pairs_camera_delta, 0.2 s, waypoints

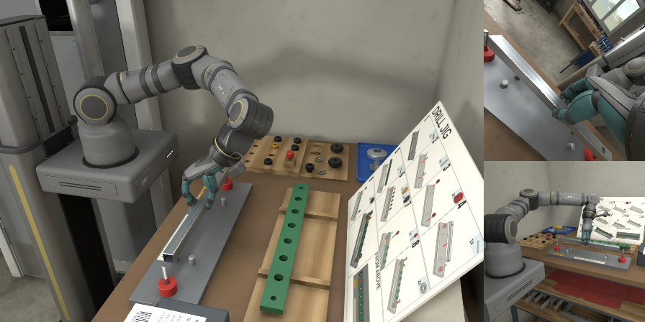R -82 87 782, 4 88 48, -97 -7 22, 15, tips 14 26 104, 20 54 105, 5 53 105. Base. Camera 534, -4 -88 -48

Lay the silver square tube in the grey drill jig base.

position x=-5 y=+16 z=+11 rotation rx=-0.1 ry=+2.1 rz=+1.1 grip=-14 thumb thumb_x=+3 thumb_y=+19 thumb_z=-7 index index_x=-1 index_y=-10 index_z=-3 middle middle_x=+0 middle_y=-9 middle_z=-4 | base forward=+0 left=+0 turn_left=+0.0
